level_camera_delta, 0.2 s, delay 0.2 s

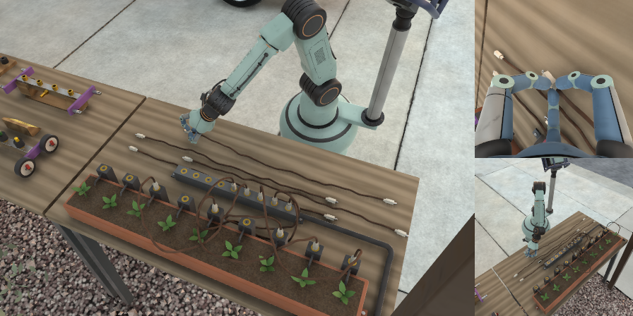R -209 1023 984, -51 82 25, 74 57 -35, 10, tips 0 -14 131, 11 5 132, -11 6 133. Base. Camera 1908, -3 77 64, 100 3 0

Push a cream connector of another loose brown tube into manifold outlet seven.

R500498500500500500490t500505498i492496495m509495494 B500500500
